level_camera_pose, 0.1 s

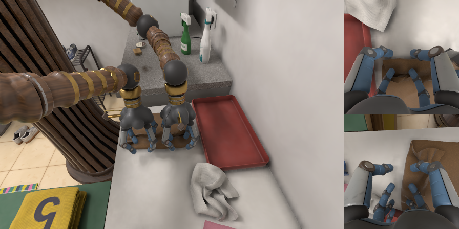R -151 557 353, 3 95 -31, 64 22 74, 70, tips 0 -44 179, 45 0 179, 0 45 178, -44 0 179. L 1 557 362, 2 95 -30, -64 -22 -74, 69, tips 0 45 179, 45 0 179, 0 -44 179, -46 0 179. Base. Camera 1419, -4 74 68, 100 5 0
R462639338503595469564522574070t500500500i500500500m500500500r500500500 L500639340502595470436478426069t500500500i500500500m500500500r500500500 B500500500

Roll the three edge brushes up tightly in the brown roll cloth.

R462639337503595469564522574070m500501501 L500639339503595469436478427069i499500500r497498501
